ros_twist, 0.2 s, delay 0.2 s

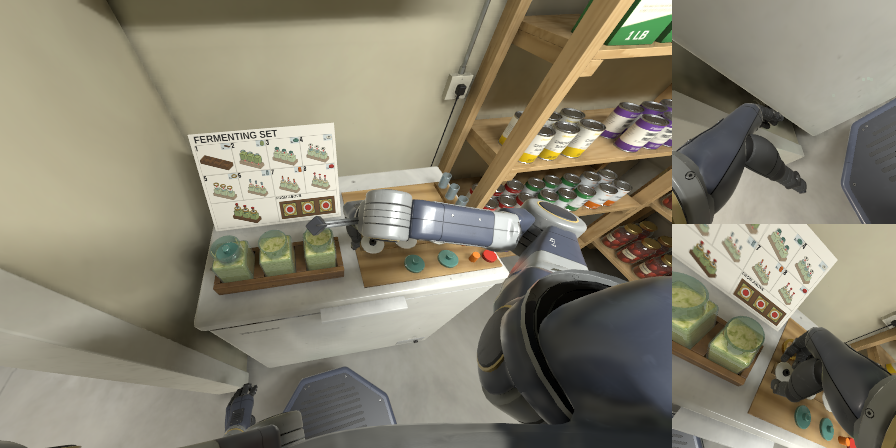R 414 -138 1018, 0 1 -100, 100 -9 0, 19, tips 15 23 125, 15 70 125, 7 44 74, -10 40 66, -21 39 60. L 171 236 521, 0 0 -100, -100 1 0, 96, tips 15 12 123, 21 -106 124, 4 -106 125, -13 -107 122, -28 -104 102. Base. Head -14 52. Camera 106 -20 1483, 60 -15 -79, -25 -97 0

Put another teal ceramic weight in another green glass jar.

right_twist: {linear: {x: -0.040, y: -0.208, z: -0.118}, angular: {x: 0.00, y: 0.00, z: 0.00}}
right_gripper: {position: 0.019}
right_thumb: {thumb_x: 0.000, thumb_y: 0.000, thumb_z: 0.000}
right_index: {index_x: 0.000, index_y: 0.000, index_z: 0.000}
right_middle: {middle_x: 0.000, middle_y: 0.000, middle_z: 0.000}
right_ring: {ring_x: 0.000, ring_y: 0.000, ring_z: 0.000}
right_little: {little_x: 0.000, little_y: 0.000, little_z: 0.000}
left_twist: {linear: {x: 0.000, y: 0.000, z: 0.000}, angular: {x: 0.00, y: 0.00, z: 0.00}}
left_gripper: {position: 0.096}
left_thumb: {thumb_x: 0.000, thumb_y: 0.000, thumb_z: 0.000}
left_index: {index_x: 0.000, index_y: 0.000, index_z: 0.000}
left_middle: {middle_x: 0.000, middle_y: 0.000, middle_z: 0.000}
left_ring: {ring_x: 0.000, ring_y: 0.000, ring_z: 0.000}
left_little: {little_x: 0.000, little_y: 0.000, little_z: 0.000}
cmd_vel: {linear: {x: 0.000, y: 0.000}, angular: {z: 0.00}}
head: {pan: 0.00, tilt: 0.00}
